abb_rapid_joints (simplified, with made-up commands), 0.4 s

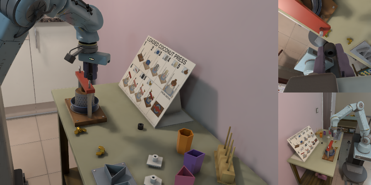R joints -61 -27 -110 107 -50 79 -21, 228 -391 212, -1 1 -100, -64 -77 0, 22. Torso joints 437. Camera -684 -166 612, 81 -39 -44, -39 -92 8
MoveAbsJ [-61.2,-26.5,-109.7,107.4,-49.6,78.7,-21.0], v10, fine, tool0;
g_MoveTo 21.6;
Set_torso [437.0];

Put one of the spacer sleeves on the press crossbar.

MoveAbsJ [-66.8,-27.8,-112.3,104.6,-50.8,79.8,-14.8], v80, fine, tool0;
g_MoveTo 17.1;
